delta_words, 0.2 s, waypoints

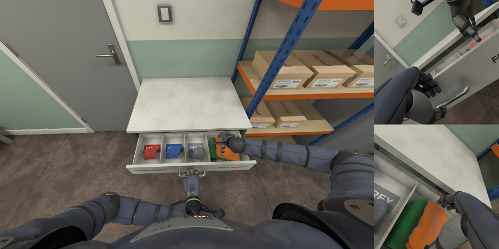R 203 658 365, 0 100 2, 5 -2 100, 96, tips 15 -12 123, 21 106 124, 4 106 125, -12 107 122, -28 101 104. L 35 678 181, -2 87 50, 3 50 -87, 27, tips 15 -26 124, 21 -67 125, 4 -68 125, -12 -68 122, -27 -70 109. Base. Head -5 52. Camera 1431, 0 79 62, 100 0 0

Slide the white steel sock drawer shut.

R up 12 tipaway 0t500500500i500500500m500500500r500500500l499503498 L right 0 close 1t500500500i500500500m501500500r500501500l500500500 B500500500 E500500
